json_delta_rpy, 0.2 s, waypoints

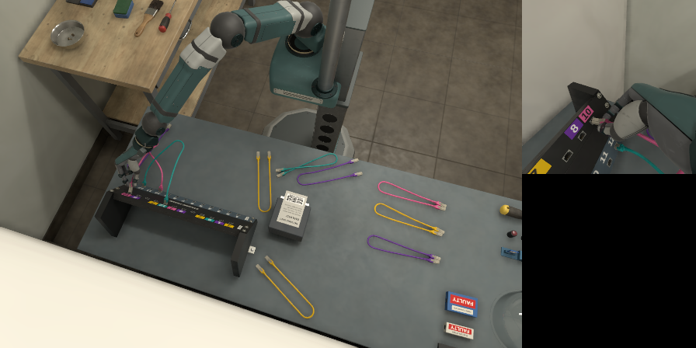R 471 675 980, -21 65 -73, 98 17 -12, 1, tips 16 36 124, 16 59 126, 6 45 62. Base. Camera -131 929 2090, 16 -34 -93, -95 -31 -5

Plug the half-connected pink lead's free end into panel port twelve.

{"arm": {"position": {"x": 0.6, "y": 0.5, "z": -0.5}, "rotation": {"roll": -0.1, "pitch": -0.1, "yaw": -0.1}, "grip": 0.00, "thumb": {"thumb_x": 0.7, "thumb_y": 10.2, "thumb_z": -3.1}, "index": {"index_x": 1.3, "index_y": -10.8, "index_z": -3.4}, "middle": {"middle_x": -0.3, "middle_y": 0.0, "middle_z": 0.6}}}
